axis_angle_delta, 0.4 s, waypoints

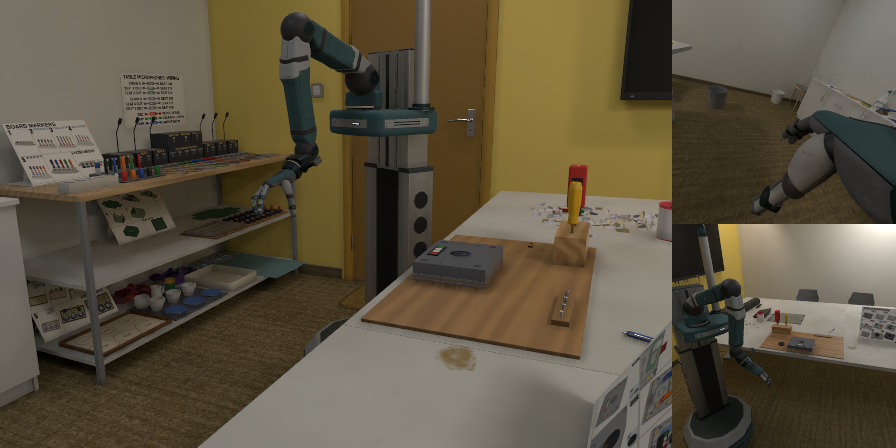R 484 172 86, 19 37 -91, 98 -8 17, 92, tips 15 -7 124, 23 100 125, 6 101 125. Base. Camera 1191 1626 416, -52 -83 -22, -85 53 -1

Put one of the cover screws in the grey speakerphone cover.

position: 0.0 0.0 0.0; rotation: -0.89 0.46 -0.02 0.3; gripper: 9.2; thumb: 0.0 0.0 0.0; index: 0.0 0.1 0.0; middle: 0.0 0.0 0.0
base: 3.3 0.1 3.7
